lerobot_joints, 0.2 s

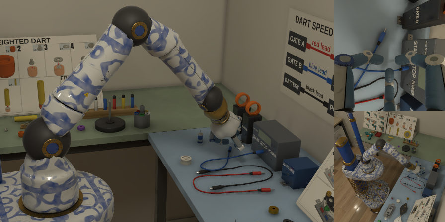R joints 0 34 2 105 -103 -16 142, 662 85 59, 58 30 -76, 74 -59 33, 24, tips 0 -20 133, 17 10 132, -17 10 132. Torso joints 473. Base. Camera -169 -1089 722, 42 83 -37, 90 -44 3
{"j1.pos": 0.2, "j2.pos": 34.1, "j3.pos": 2.1, "j4.pos": 105.0, "j5.pos": -103.1, "j6.pos": -15.7, "j7.pos": 142.1, "grip.pos": 17, "thumb_x.pos": 0.0, "thumb_y.pos": -20.0, "thumb_z.pos": 132.7, "index_x.pos": 16.8, "index_y.pos": 10.0, "index_z.pos": 132.3, "middle_x.pos": -17.3, "middle_y.pos": 10.3, "middle_z.pos": 132.5, "t1.pos": 473.1, "forward.pos": 0.0, "left.pos": 0.0, "turn_left.pos": 0.0}

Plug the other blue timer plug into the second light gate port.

{"j1.pos": -4.3, "j2.pos": 38.5, "j3.pos": -4.6, "j4.pos": 96.6, "j5.pos": -120.9, "j6.pos": -30.1, "j7.pos": 149.8, "grip.pos": 17, "thumb_x.pos": 0.0, "thumb_y.pos": -20.6, "thumb_z.pos": 132.8, "index_x.pos": 16.9, "index_y.pos": 10.0, "index_z.pos": 132.2, "middle_x.pos": -18.2, "middle_y.pos": 10.2, "middle_z.pos": 132.4, "t1.pos": 473.0, "forward.pos": 0.0, "left.pos": 0.0, "turn_left.pos": 0.0}
